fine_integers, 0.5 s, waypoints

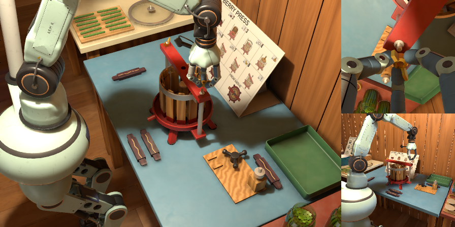R 409 -220 306, 0 0 -100, 100 3 0, 12, tips 0 -12 146, 13 9 146, -13 7 146. Base. Camera -53 -998 1136, 28 62 -73, 91 -42 -1
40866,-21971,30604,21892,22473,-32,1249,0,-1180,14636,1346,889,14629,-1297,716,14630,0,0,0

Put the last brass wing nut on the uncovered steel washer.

40657,-21863,28631,21892,22476,-33,53,0,-645,14409,261,426,14113,-97,316,14030,-1,-2,-2
